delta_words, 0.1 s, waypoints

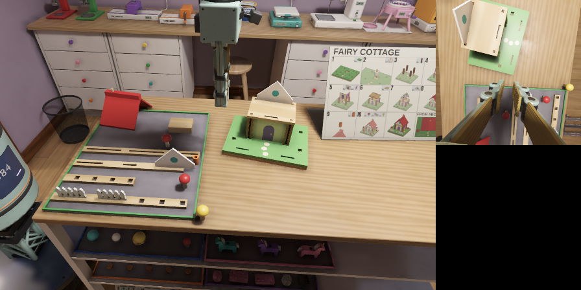R 17 374 633, 2 100 1, -14 1 -99, 22. Camera 578, 1 66 75, 100 -2 0

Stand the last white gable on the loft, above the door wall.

R left 115 down 52 near 79 tipnear 1 ccw 1 tipleft 1
